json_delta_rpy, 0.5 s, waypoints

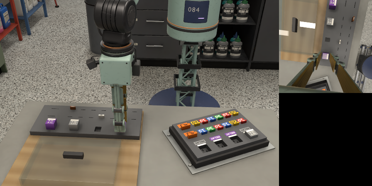R 981 -305 65, 0 0 -100, -100 1 0, 40. Base. Camera 1729 -198 659, -84 -5 -55, -6 100 0

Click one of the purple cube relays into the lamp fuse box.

{"arm": {"position": {"x": -0.1, "y": 0.4, "z": 0.3}, "rotation": {"roll": 0.0, "pitch": -0.2, "yaw": 0.0}, "grip": 0.00}, "base": {"forward": 0.1, "left": 0.0, "turn_left": 0.0}}
